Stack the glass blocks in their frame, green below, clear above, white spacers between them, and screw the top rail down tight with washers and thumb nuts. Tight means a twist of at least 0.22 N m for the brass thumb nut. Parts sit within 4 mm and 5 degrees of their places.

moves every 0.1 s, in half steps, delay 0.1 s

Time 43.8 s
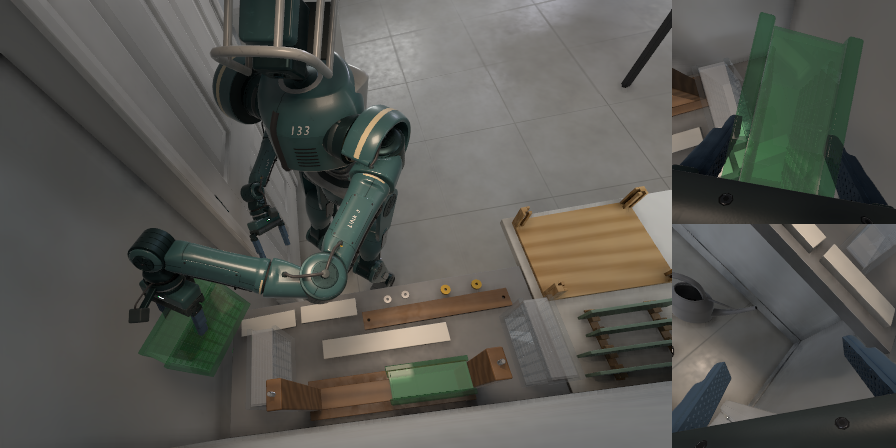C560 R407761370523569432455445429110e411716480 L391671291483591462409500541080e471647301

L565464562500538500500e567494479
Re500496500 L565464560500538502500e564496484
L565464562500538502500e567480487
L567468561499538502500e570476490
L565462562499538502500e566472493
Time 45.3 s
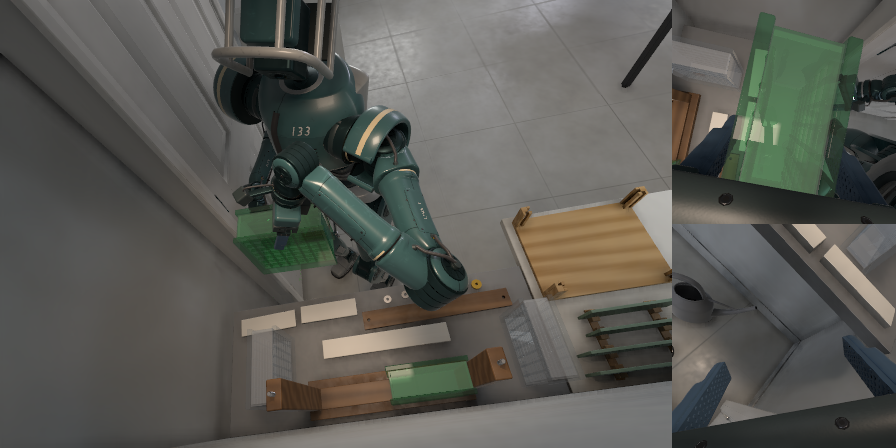C560 R407761370523569432455445429110e411716480 L444658336459591497495501600080e520642297

L576500435
L559508408
L539512393498492500500
L527514390500488500500
L525514388500484502500
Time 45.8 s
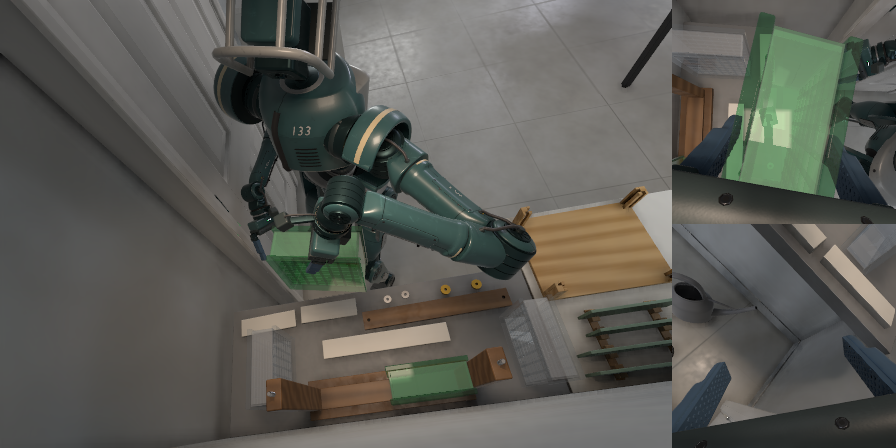C560 R407761370523569432455445429110e411716480 L461662319458591502507501600080e550648312

L525514388500484502500
L524512386500482500500
L521512389500484500500
L520510392500486502500
L518506394500486502500
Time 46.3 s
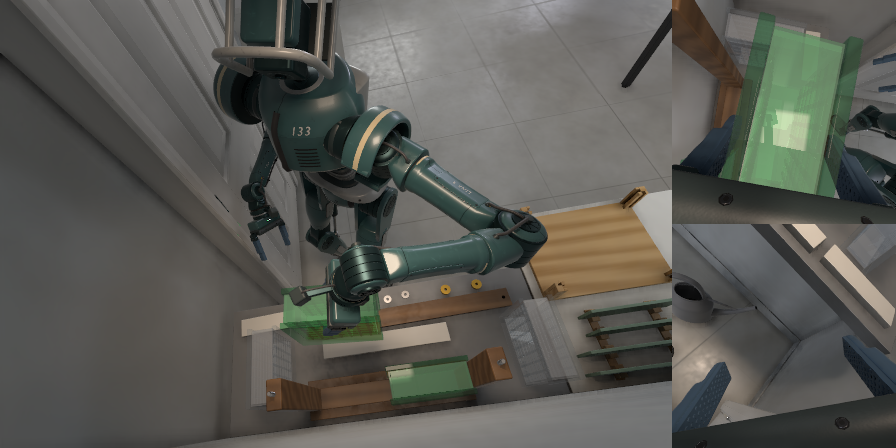C560 R407761370523569432455445429110e411716480 L467669290458591497495501600080e555649316

L515498399499490502500
L509492407
L505490416
L500492428
L497496455
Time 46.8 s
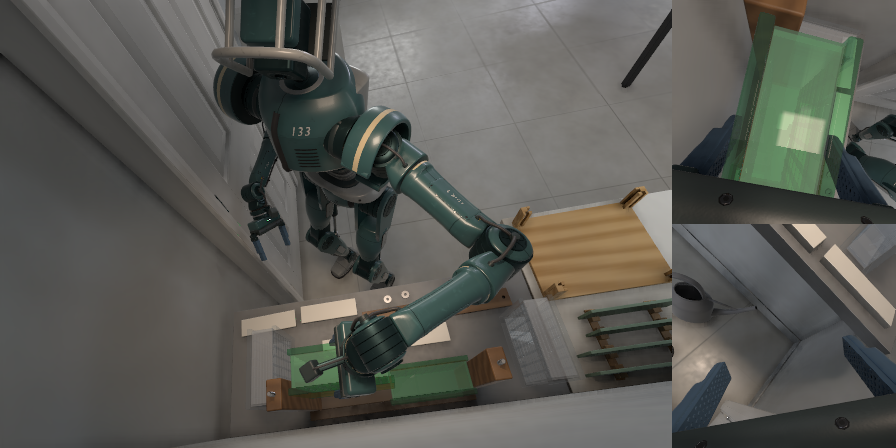C560 R407761370523569432455445429110e411716480 L471674264458591495489500599080e548652310

L493494481
L496488499500498502500
L497482503
hold
hold
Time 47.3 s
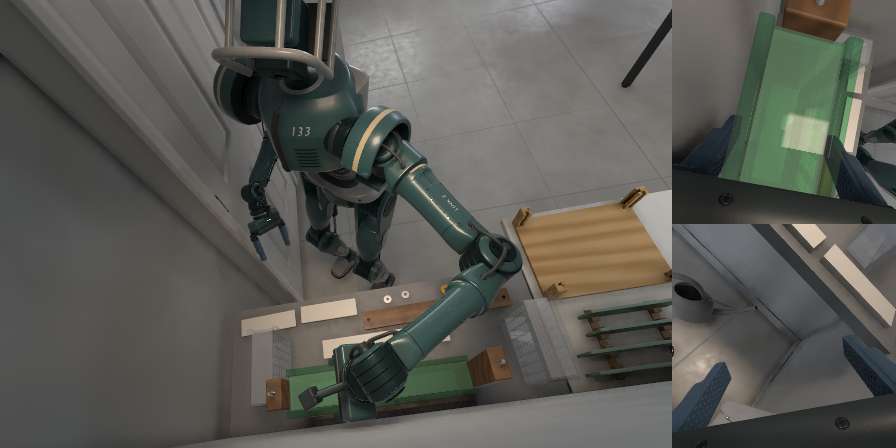C560 R407761370523569432455445429110e411716480 L470676257458591495488500599080e545654308

hold
hold
L501480506
L500478508
hold
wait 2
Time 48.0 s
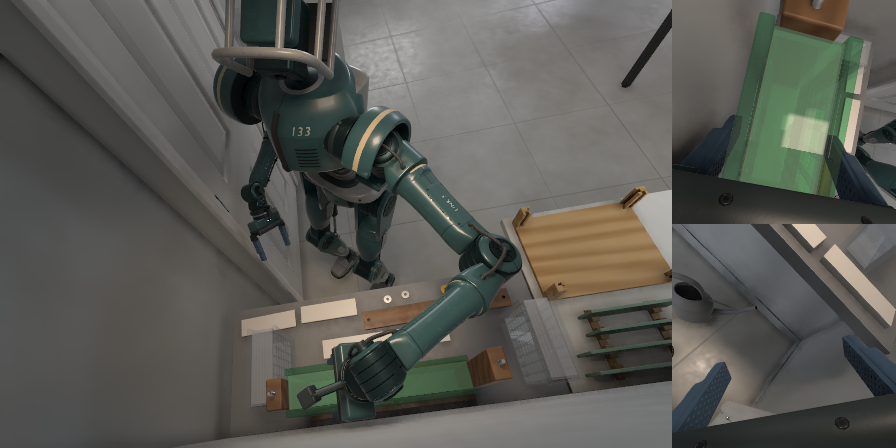C560 R407761370523569432455445429110e411716480 L470675258458591495488500599080e544654308

L496486501499500502500
L490488502
L486488503
L490486502500500498500
L494490501
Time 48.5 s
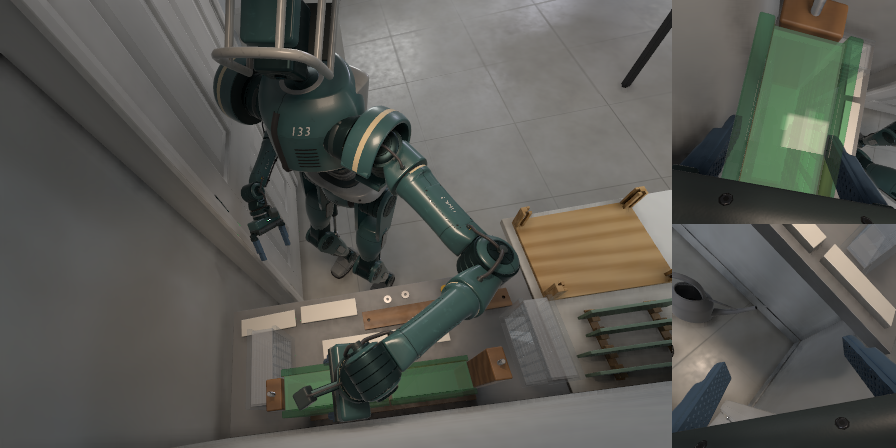C560 R407761370523569432455445429110e411716480 L467676257457590495488500599080e543654307

L499494502
L500494506500500500500
L501492506
hold
hold
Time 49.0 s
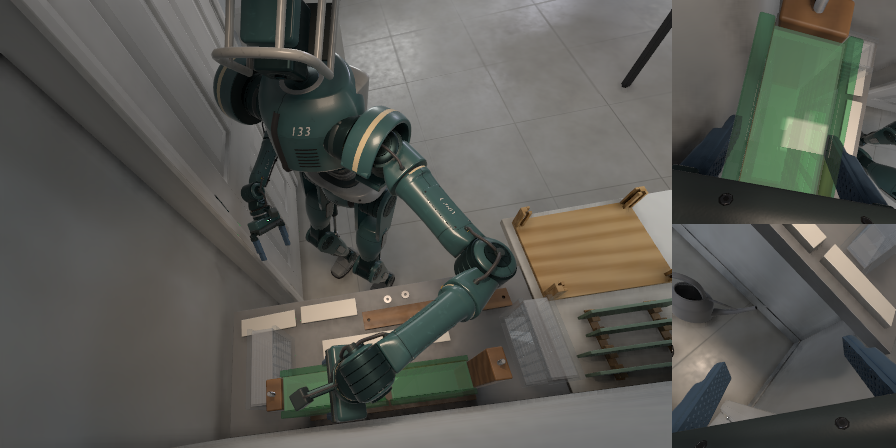C560 R407761370523569432455445429110e411716480 L466679257459591495488500599080e542655307

hold
L503508503
L503534503
L503552503
L503548503
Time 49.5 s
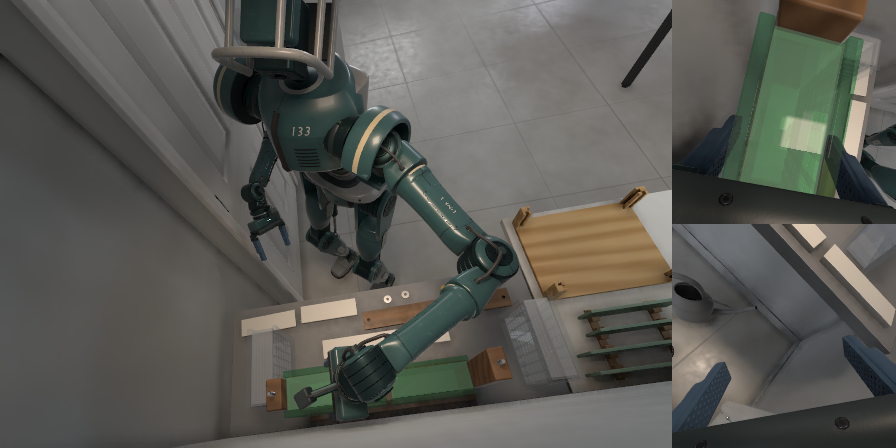C560 R407761370523569432455445429110e411716480 L466686257458591495488500599080e544656308

L503550503
L503556503
L503560503
L501562504
L503560505
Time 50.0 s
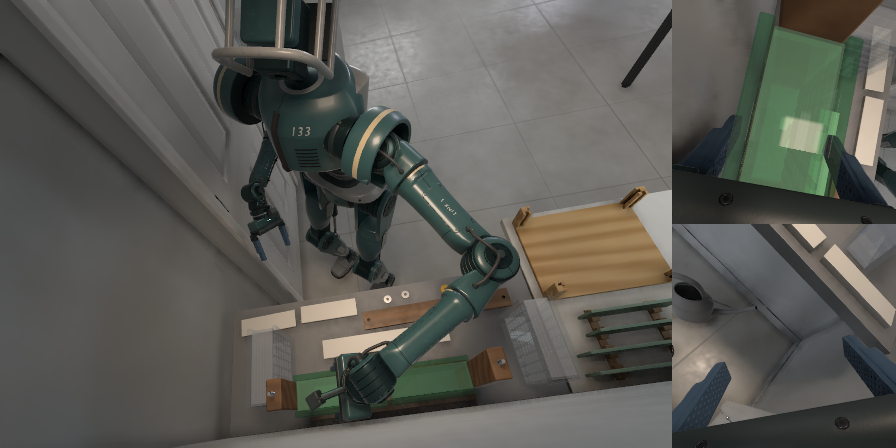C560 R407761370523569432455445429110e411716480 L466705257458591495488500599080e546659310

L503558505
L503544503
L502528501
L503510503
L501502506
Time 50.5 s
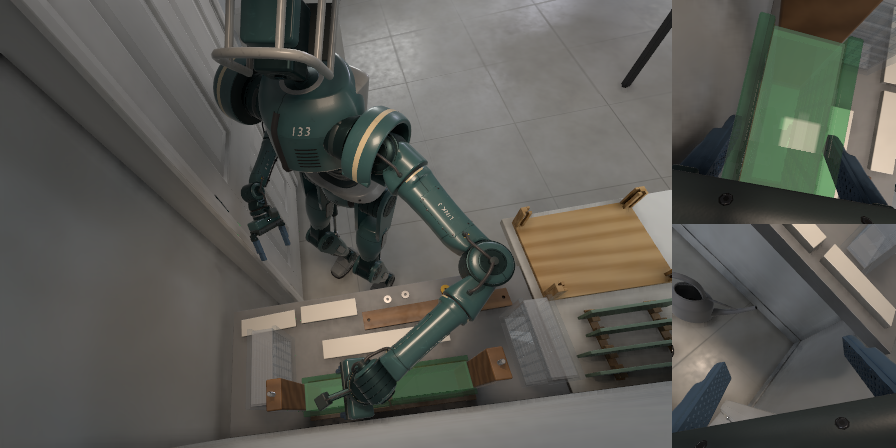C560 R407761370523569432455446429110e411716480 L466721257459591495488500599080e545664310

L501492504
hold
hold
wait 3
L502482500
hold
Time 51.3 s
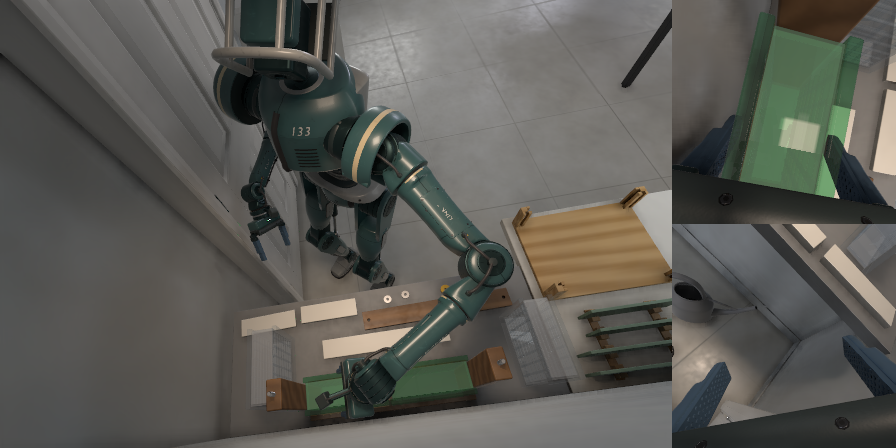C560 R407761370523569432455445429110e411716480 L466723257459591495488500599080e545664310

hold
hold
L499486502500502500500
L499492502
L497494503499500502500
L497492503
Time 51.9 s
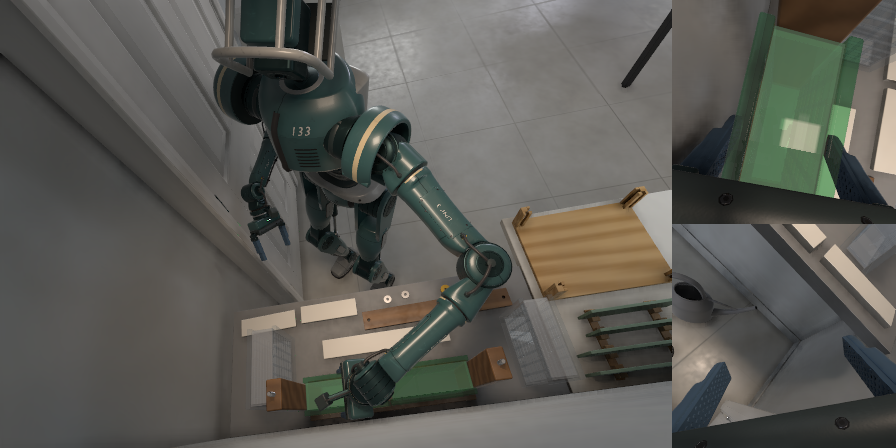C560 R407761370523569432455445429110e411716480 L466724257459591496489500599080e544665310

L499490502
L499488502
hold
hold
L496496501500502500514
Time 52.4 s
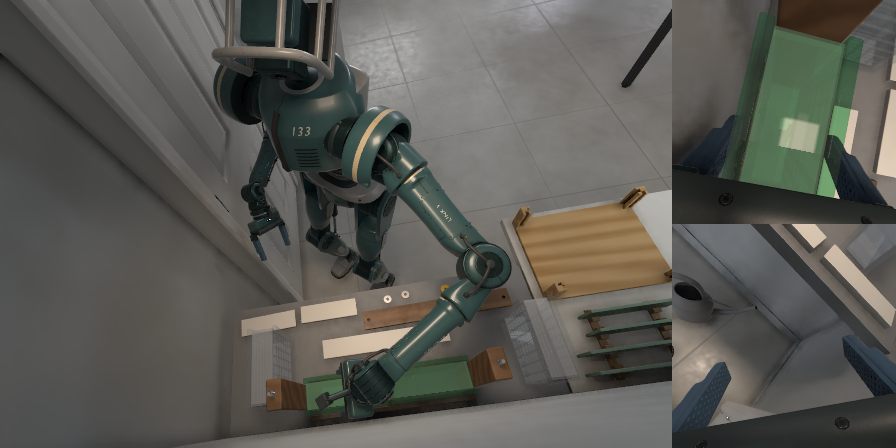C560 R407761370523569432455445429110e411716480 L466725257459591495488500599080e544666310

L496496501500502500513
L499500502500500500500
hold
hold
hold
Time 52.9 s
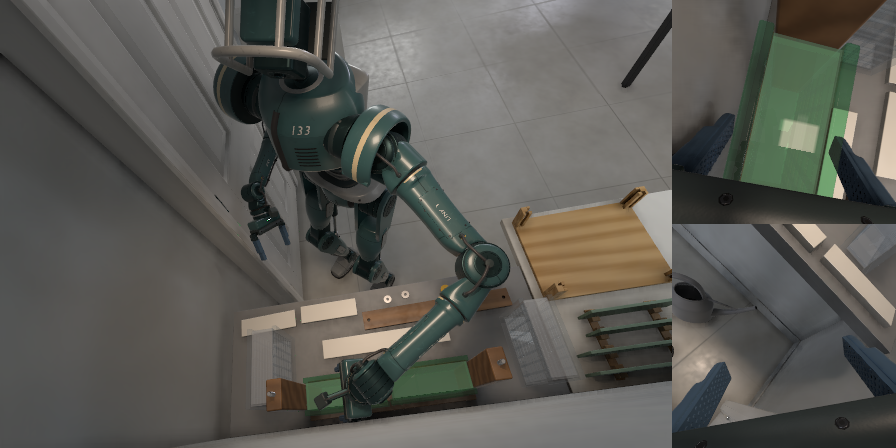C560 R407761370523569432455445429110e411716480 L465725257458591495489501599093e544666310

hold
hold
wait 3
L502504500
L502506500
hold
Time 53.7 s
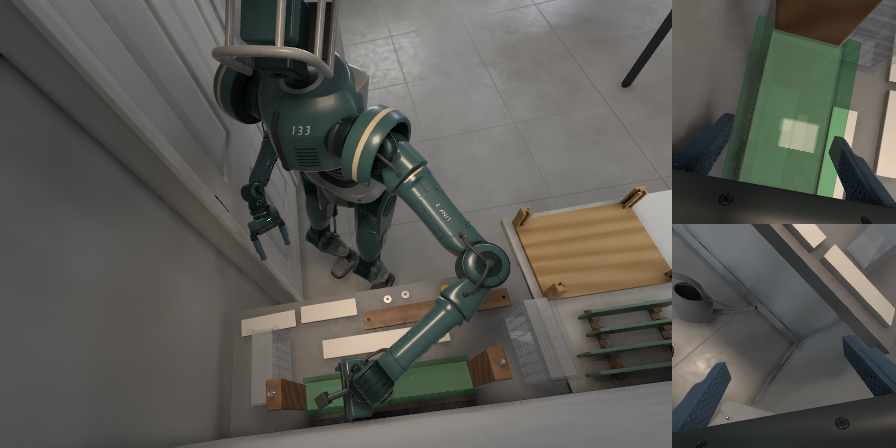C560 R407761370523569432455445430110e411716480 L465725257458591495489500599093e544666310

hold
hold
L502462500
L504424501
L503406505500502500500
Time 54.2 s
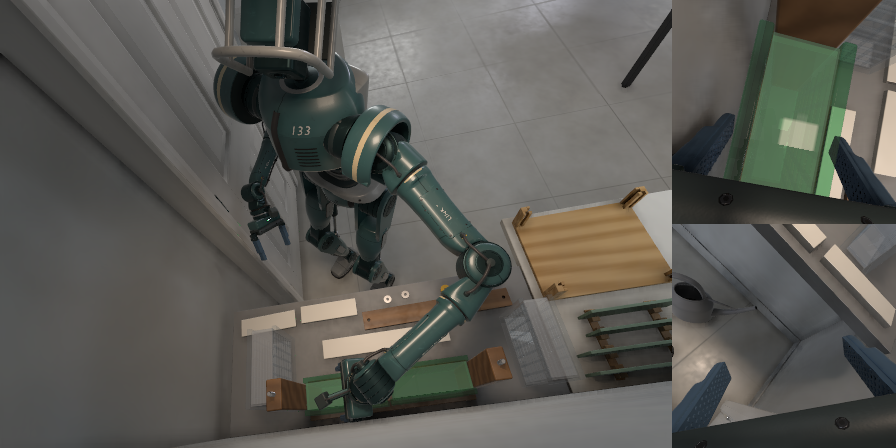C560 R407761370523569432455445429110e411716480 L466721257458591495489500599093e544665310

L494416518500506502495
L476440550500516506500
L455470584501528512496e514482507
L441488600502532516500
L435494599501530520496
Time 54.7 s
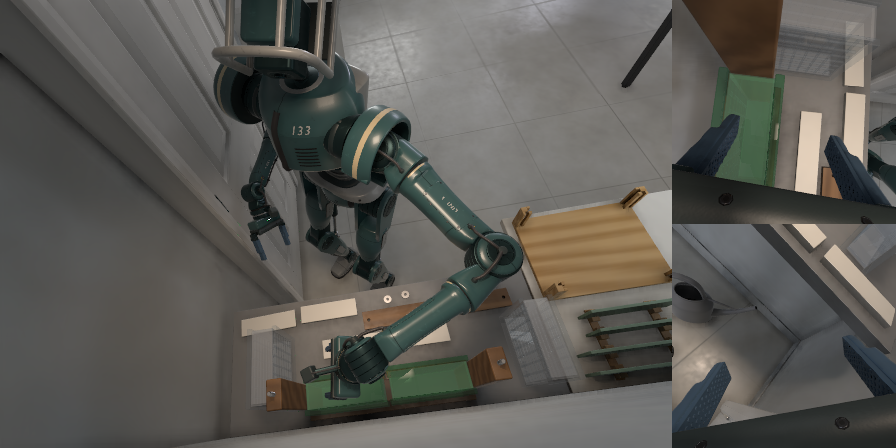C560 R407761370523569432455445430110e411716480 L460705270453588501503500600084e548659311

L432508581503522526500
L429520562505514534500
L432532534506504538500
L438538514506498538495
L443540504506494540500
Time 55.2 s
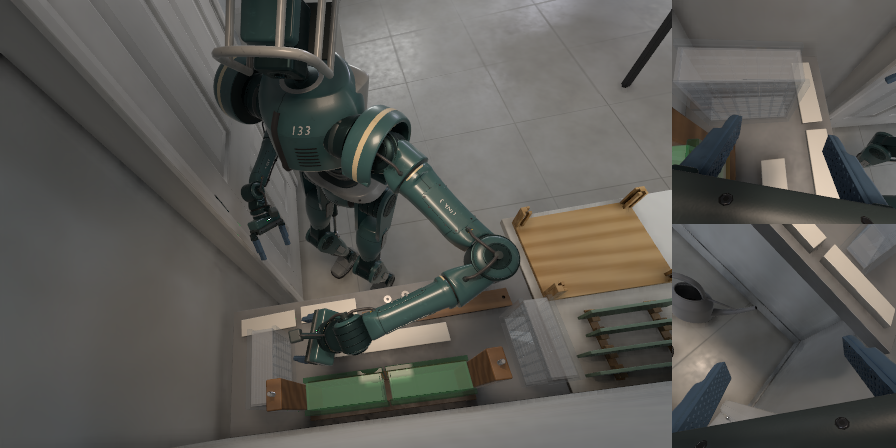C560 R407761370523569432455445429110e411716480 L442710286432572511516501599076e548663312

L450544507506492540496
L468556519506490538500
L490568532504490532500
L522572544502492522500
L551570553501494510500
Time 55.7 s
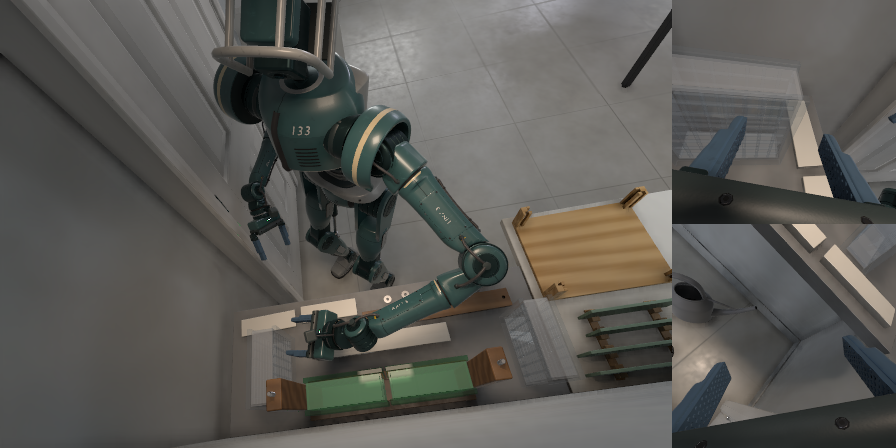C560 R407761370523569432455445429110e411716480 L434724291412546508509500600071e547675315

L571564558500496500500
L579558558500498494500
L581556560499500490500
L583554559499500488500
L585554559499500490500
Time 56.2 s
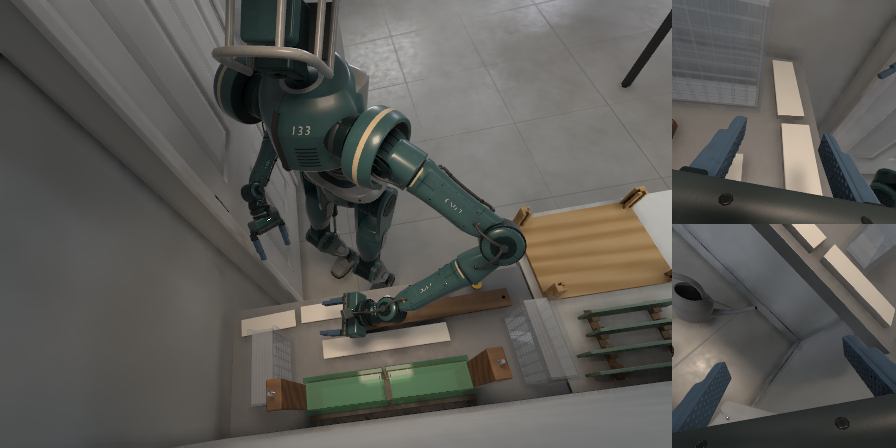C560 R407761370523569432455445429110e411716480 L453740306413548505506501600071e559674326

L585554559499500490497
L573546551499500490497
L556536541500500492500
L531520523501500496500
hold
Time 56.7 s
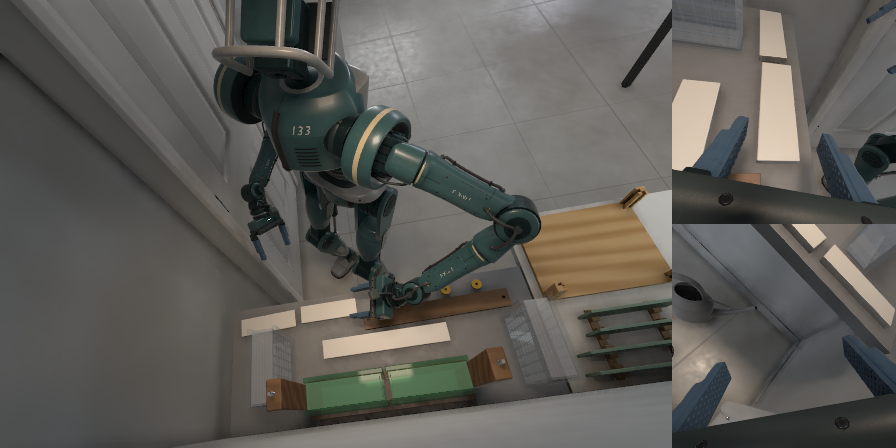C560 R407761370523569432455445430110e411716480 L471752319417555504506501600068e567670336

hold
hold
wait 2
B500500505
B501500519
B503500537
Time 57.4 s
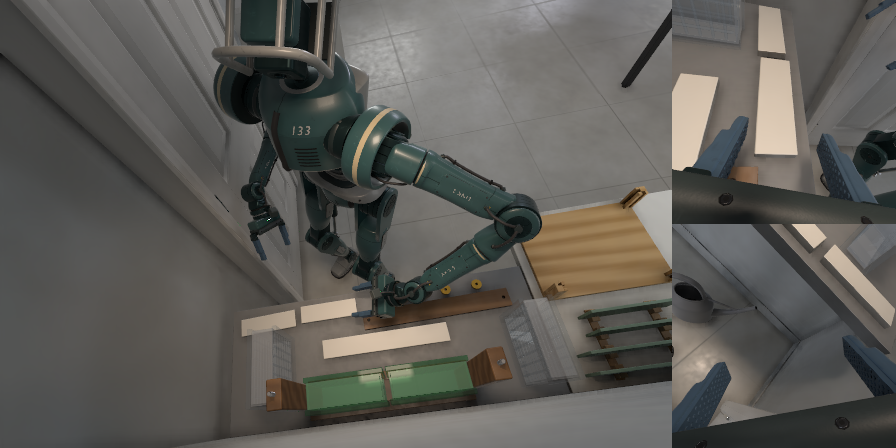C560 R407761370523569432455445429110e411716480 L472752319417556504505500600068e568669337

B504500550
B504500552
B503500543
B502500524
hold
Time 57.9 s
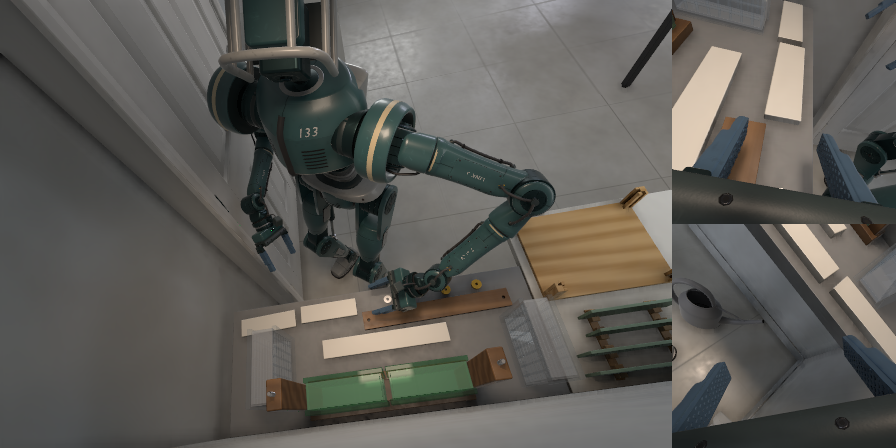C560 R414761360534569436467445423110e401716469 L486752320417556491490500599068e578669353

hold
hold
hold
hold
hold
Le501510514
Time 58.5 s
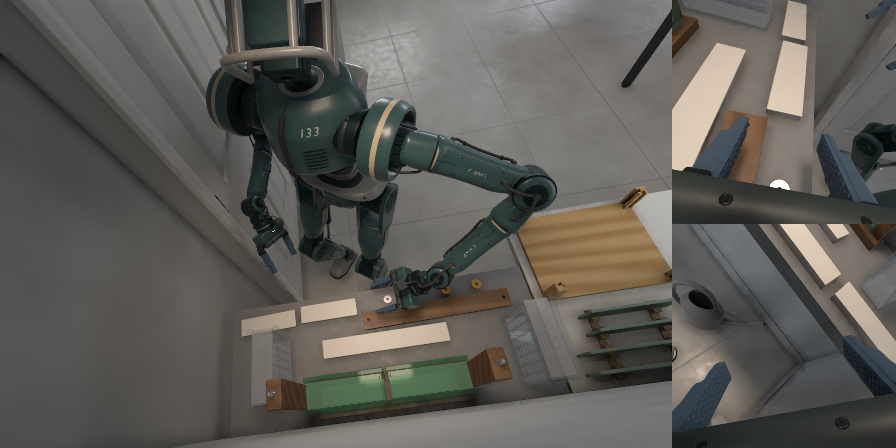C560 R415761359535569437468445423110e400716468 L487752320417556490488500599068e579669354

Le502520528
Le503524534
Le501526538
Le499530542
Le496534546
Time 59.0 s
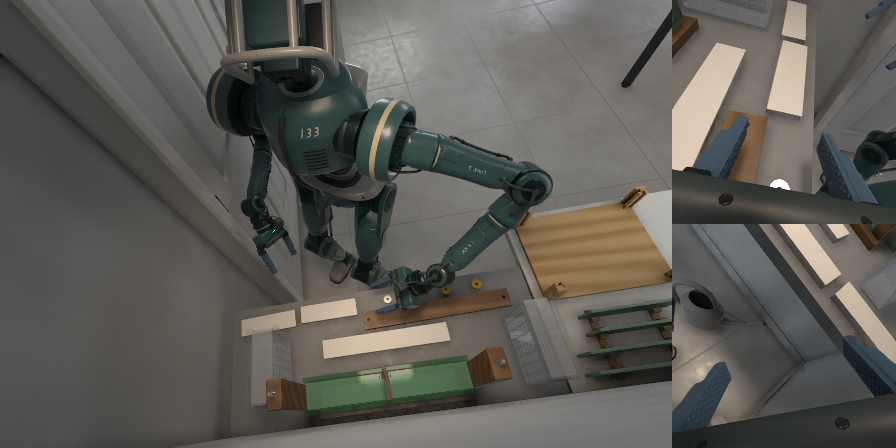C560 R415761359535569437468445423110e400717468 L487752320417556490488500599068e579674361

Le492538551
Le488542553
Le482548558
Le475552562
Le467554563
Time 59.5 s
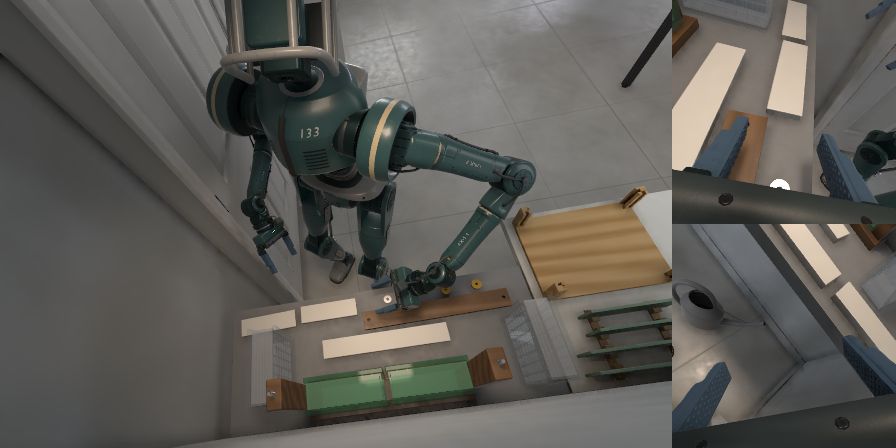C560 R415761359535569437468445423110e400717468 L487752320417556490488500599068e577685375

Le471540544
hold
hold
hold
hold
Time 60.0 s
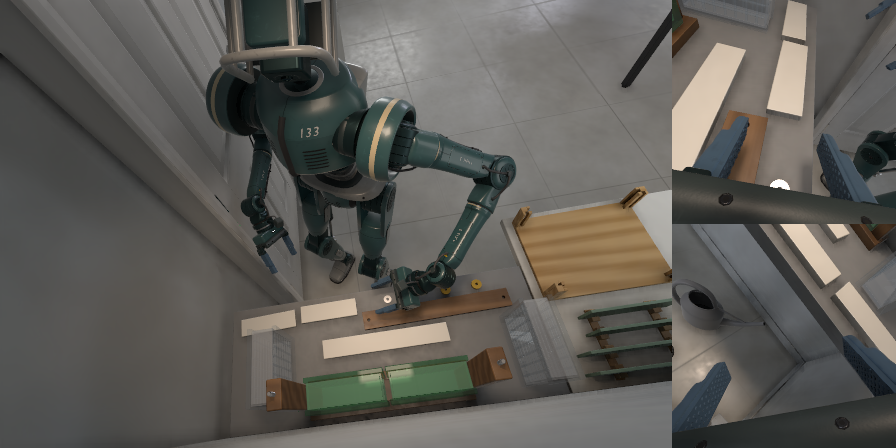C560 R415761359535569437468445423110e400716468 L487752320417556490488500599068e571692384

L474520502
L450542502
L440550499
L444546498
L456538499
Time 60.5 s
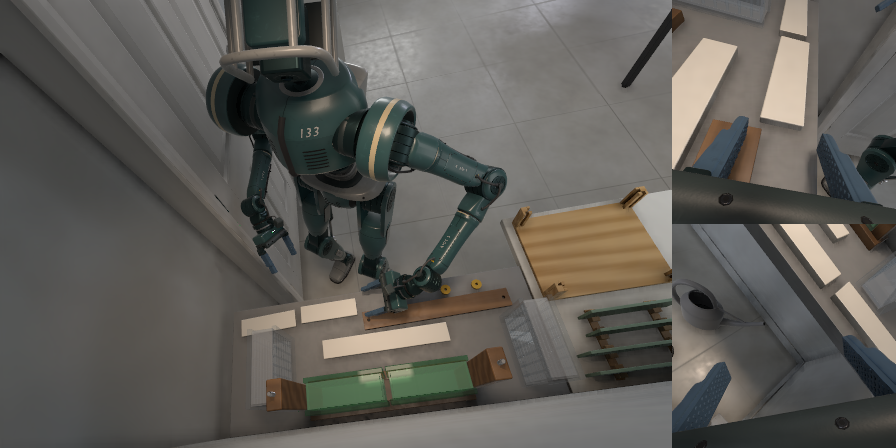C560 R415761359535569437468445423110e400716468 L477760320417555490488500599068e567699381

L472528500
L484520499
L490518501502500500500
L494514500502500500473
L500510502
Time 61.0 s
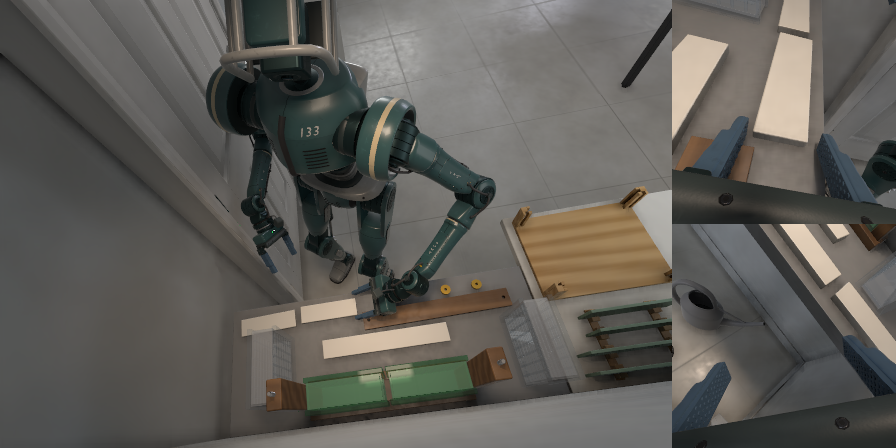C560 R415761360535569437468445423110e400716468 L471765320417555490488501599068e561705378

hold
hold
hold
hold
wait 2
L504470500506504498500
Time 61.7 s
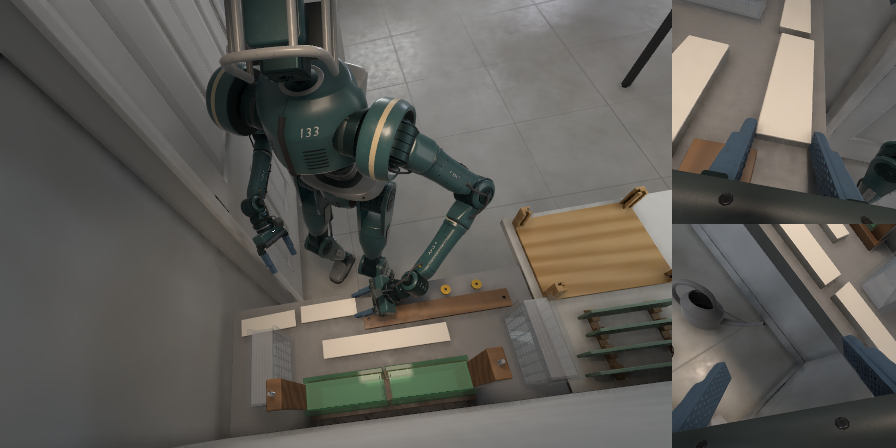C560 R415761359535569437468445423110e400716468 L470765319417555489488502599052e560705379

L503432490506508496500e530472468
L499408466499518492500
L496412452497528490500
L495414440497534488500
L497418438495536486500
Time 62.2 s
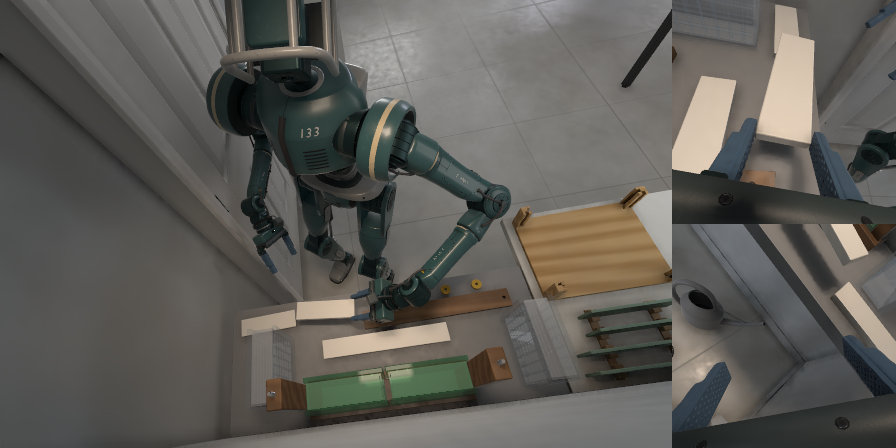C560 R415761359535569437468445423110e400717468 L471747312421561502504501600052e566699366

L497418438495536484500
L497418440495534484500
L497416438495534484500
L497414440495532482500
L496410444494530478500
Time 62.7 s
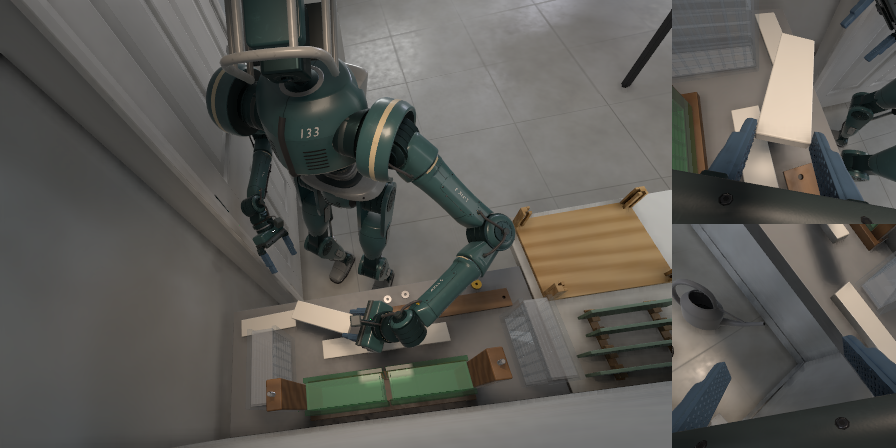C560 R415761359535569437468445423110e400717468 L470726296435573523536502593052e560692340

L494406448492526475500
L493406458492520471500
L494408468491512467500
L495414482489504465500e453440439
L493422492487496463500e468426448
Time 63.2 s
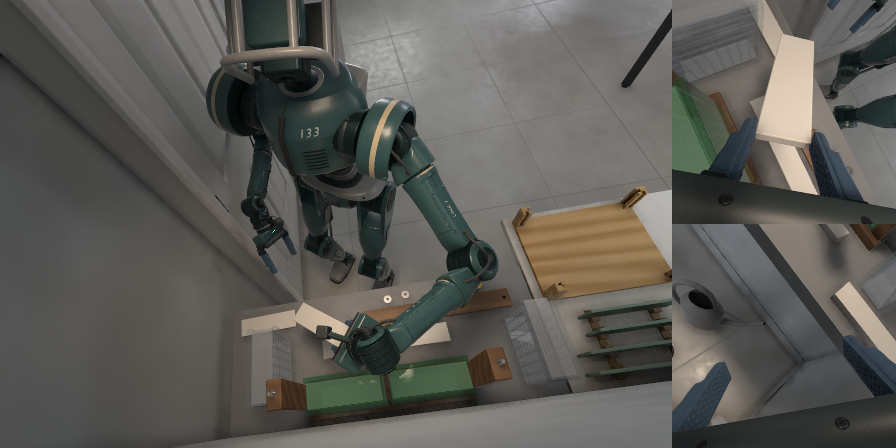C560 R415761359535569437468445423110e400717468 L469702286462588527552496585052e544683318

L494432504487492465500e475426458
L495438510489488467500e475430466
L495444516490486469500e474434472
L495446518488484469500e470432474
L494448521488484469500e472426478
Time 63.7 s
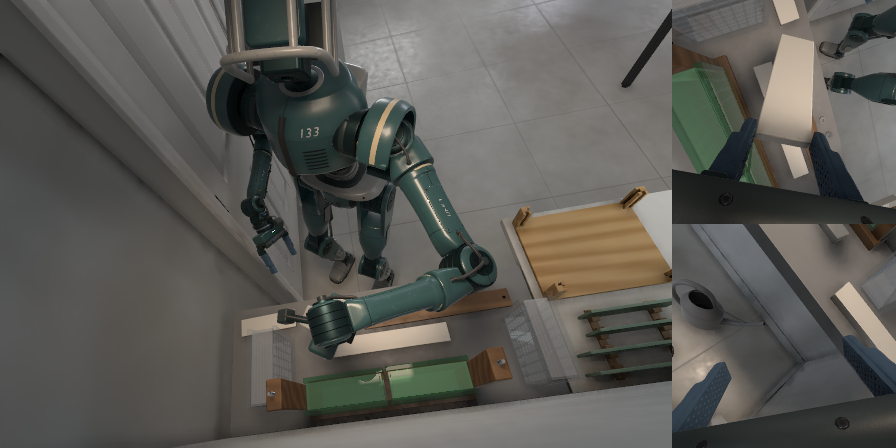C560 R415761359535569437468445423110e400716468 L468685288490598515541490591052e537664308

L494446521488484469500e468410480
L494444521489484467500e467394489
L496444520487482467500e468386496
L496444520487482467500e460384505
L496444520488484469500e455388514
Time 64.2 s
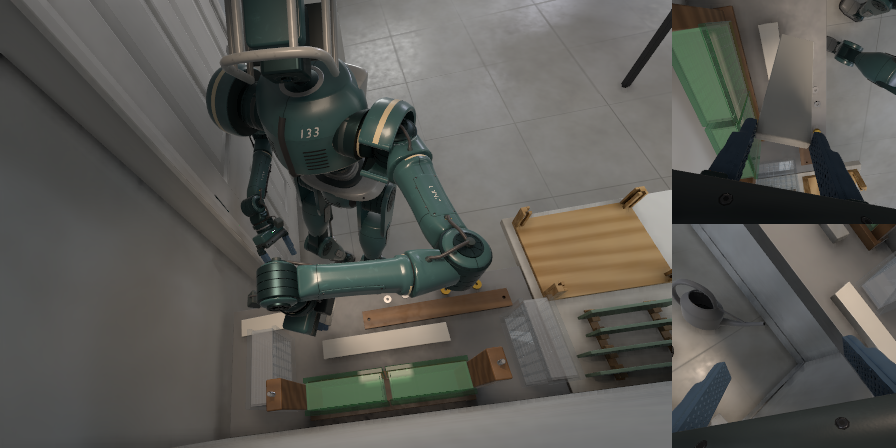C560 R415761359535569437468445423110e400717468 L467671293519598504523491597052e528639304

L495444518488484469500e452388524
L499446514488484469500e450392534
L514456501488482469500e457406537
L533472483490480469500e469426537
L553498456492482477500e492452527
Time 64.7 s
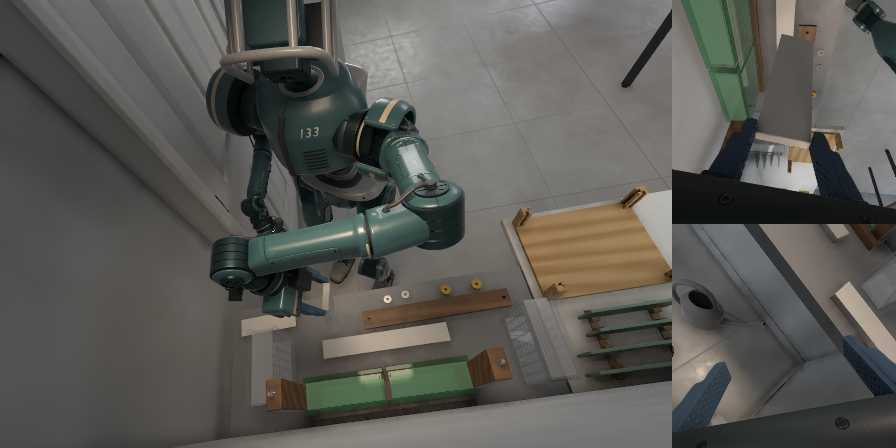C560 R415761359535569437468445423110e400717468 L468658296546589500505498600052e517611311

L567524435495484486500e517490509
L575540428498488494500e534520493
L573544426500490498500e535532487
L560538421500492498500e521532484
L546530418e503528484
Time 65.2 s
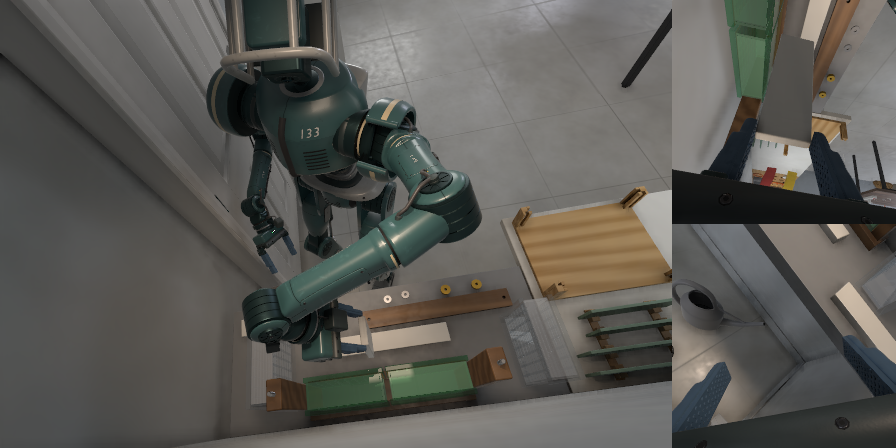C560 R415761359535569437468445423110e400717468 L486665279554584505492500600052e520609312

L529520413498498500500e485524483
L518514416e473528482
L506512443e477526484
L500514474
L498508494
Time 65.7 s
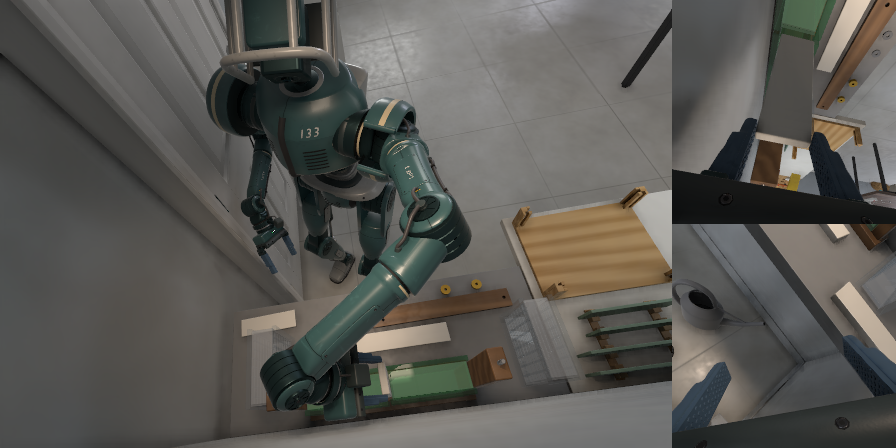C560 R415761359535569437468445423110e400717468 L492670260554584505489501599052e517617308

L498504500
hold
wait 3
L498498500
hold
hold
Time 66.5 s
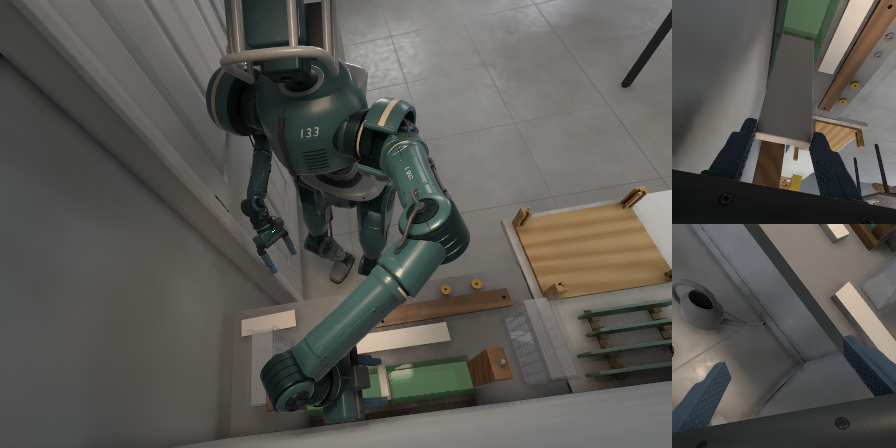C560 R415761359535569437468445423110e400716468 L491671260554584505490501599052e517617307

hold
L502506500
L502512502
L502514502
L502514500
L502512500
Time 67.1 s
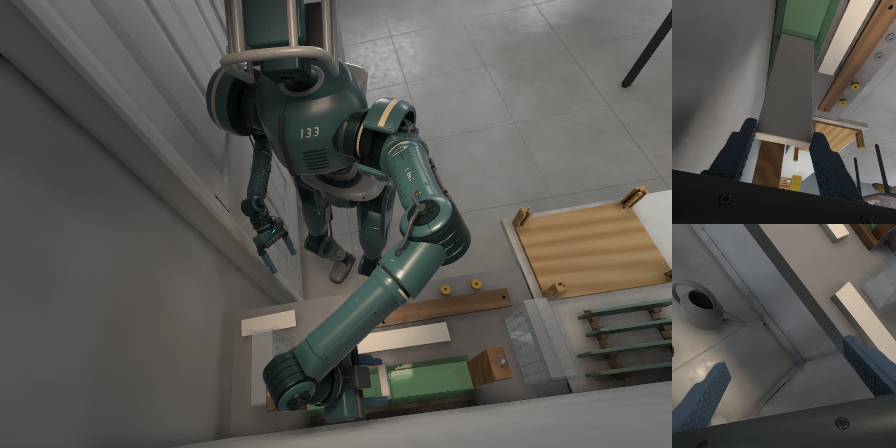C560 R415761359535569437468445423110e400716468 L492673260554584505490501599052e517618307

L500510500
hold
L500502500
hold
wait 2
L500516500
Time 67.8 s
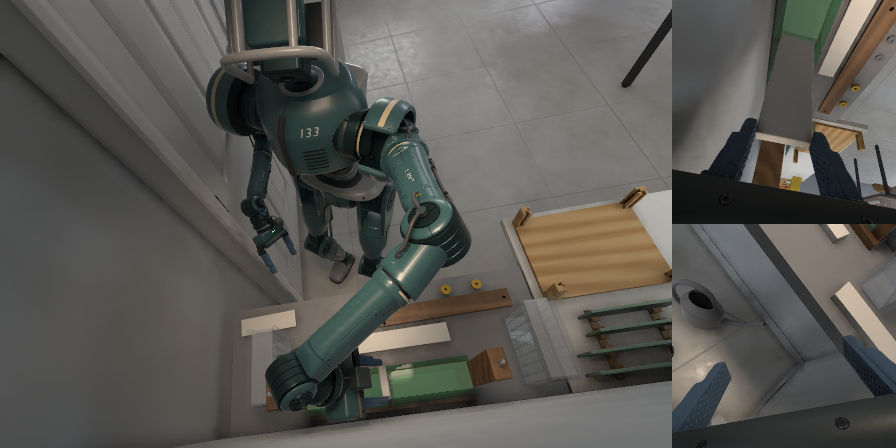C560 R415761359535569437468445423110e400716468 L492675260554584505490501599052e517619307

L500534500
L502550500500502500500
L502558500
L500568500
L500572500
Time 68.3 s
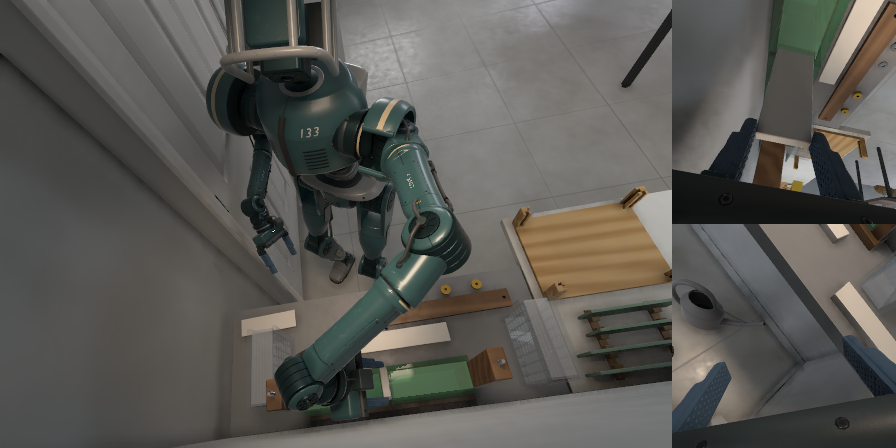C560 R415761359535569437468445423110e400716468 L492686260554584504491501600052e518623305

L500572500
L500572500
L500572500
L500568500e495542490
L500552500
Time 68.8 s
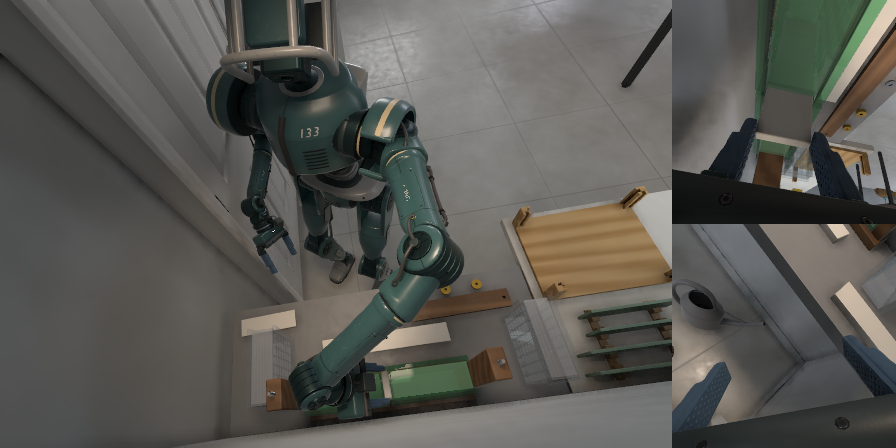C560 R415761359535569437468445423110e400716468 L492706260554584504491501600052e516632303

L500536498
L498524498
L500518500
L500510500
hold
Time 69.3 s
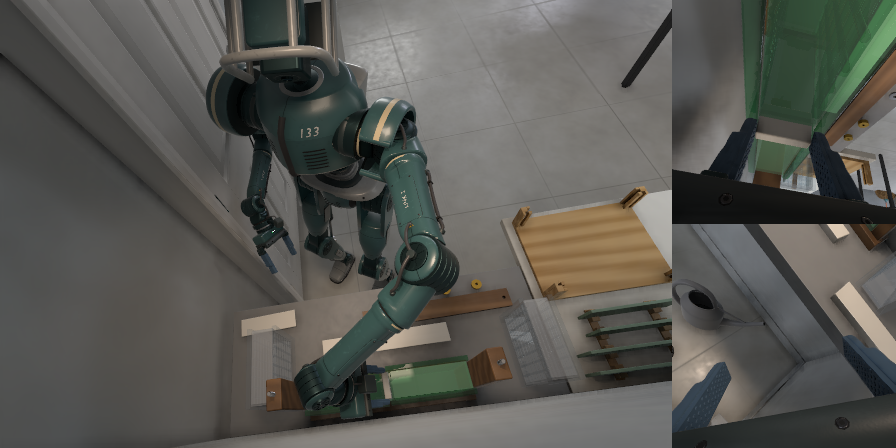C560 R415761359535569437468445423110e400716468 L492714260554584504491501600052e515638301

hold
L500500500500500500514
L500500500500500500512
hold
hold
hold
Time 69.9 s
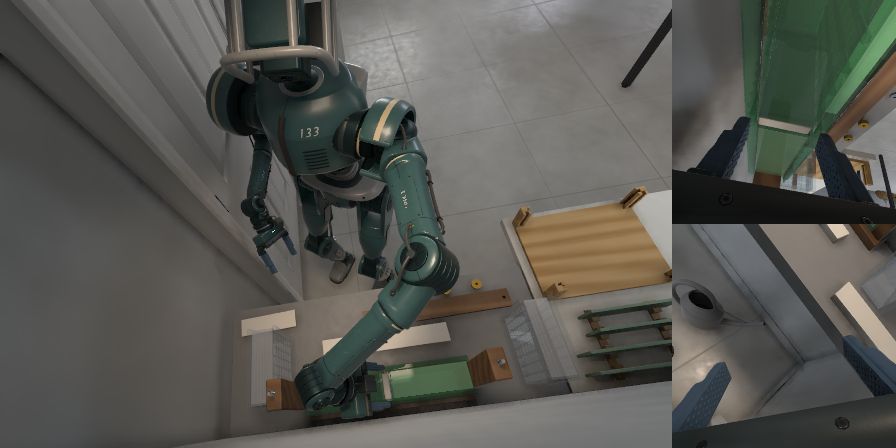C560 R415761359535569437468445423110e400716468 L492714260554584504491501600064e515638301

hold
L499470510500502506500
L494446525501504510500
L488460547500508520500
L483498568500512528497
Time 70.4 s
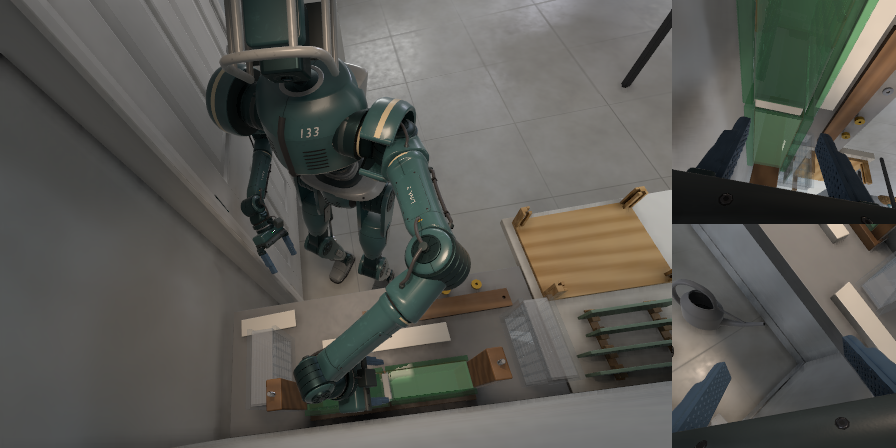C560 R415761359535569437468445423110e400716468 L491707264550587503493501600064e519634303

L480518576500514532500
L474520576503514534500
L462522573503514534500
L447522566503512534500
L432526559505512534500e512512503
